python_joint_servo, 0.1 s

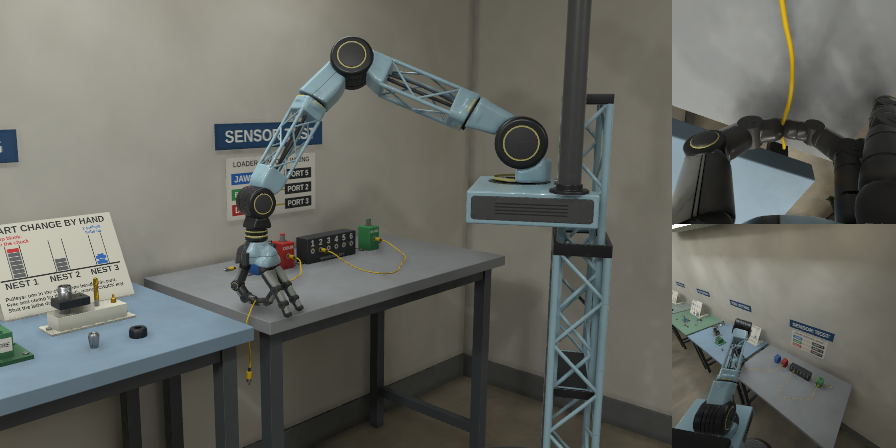R joints -2 61 25 94 -41 34 -121, 718 247 866, 0 0 -100, -99 13 0, 0, tips 0 -11 157, 30 109 170, 0 6 158, -30 106 171. Torso joints 655. Base. Camera 3 1891 1397, 28 -94 -17, -96 -29 0
arm.servo_j([-0.043, 1.062, 0.443, 1.645, -0.721, 0.598, -2.117])
arm.gripper.move(0.000)
arm.move_thumb(0.000, -0.011, 0.157)
arm.move_index(0.030, 0.109, 0.170)
arm.move_middle(0.000, 0.006, 0.158)
arm.move_ring(-0.030, 0.106, 0.171)
torso.move(0.655)
base.move(0.000, 0.000, 0.000)

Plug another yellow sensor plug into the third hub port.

arm.servo_j([-0.031, 1.031, 0.455, 1.663, -0.715, 0.608, -2.123])
arm.move_thumb(0.000, 0.006, 0.145)
arm.move_middle(0.000, -0.021, 0.138)
arm.move_ring(-0.030, 0.099, 0.175)
